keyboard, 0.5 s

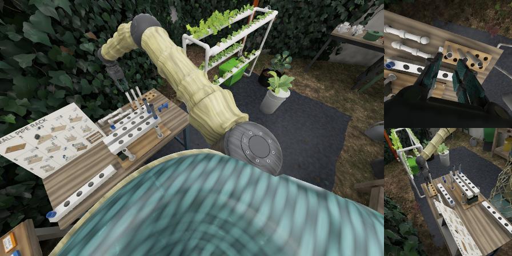R -519 635 797, 1 100 -1, 69 0 72, 33. Base. Camera 852, 0 83 55, 100 0 0

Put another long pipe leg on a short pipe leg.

> a6 f19 w7
